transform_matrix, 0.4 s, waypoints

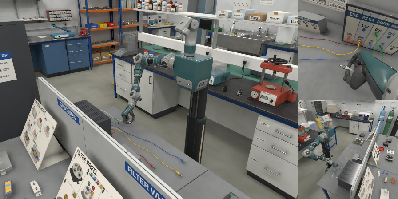R 357 -267 42, 4 41 -91, 99 -11 -1, 0, tips 18 35 106, 19 56 108, 6 46 61, -10 43 55, -22 42 50. Base. Camera 1210 961 946, -59 -69 -42, -77 64 1
matrix: 0.099 0.994 0.036 0.357 0.908 -0.105 0.406 -0.267 0.408 -0.007 -0.913 0.042; gripper: 0.000; thumb: 0.018 0.035 0.106; index: 0.019 0.056 0.108; middle: 0.006 0.046 0.061; ring: -0.010 0.043 0.055; little: -0.022 0.042 0.050
base: 0.000 0.000 0.000

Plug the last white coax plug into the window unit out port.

matrix: 0.572 0.790 0.220 0.386 0.714 -0.612 0.340 -0.329 0.403 -0.037 -0.914 0.082; thumb: 0.021 0.054 0.094; index: 0.023 0.038 0.096; middle: 0.006 0.046 0.062; ring: -0.010 0.044 0.055; little: -0.021 0.041 0.051
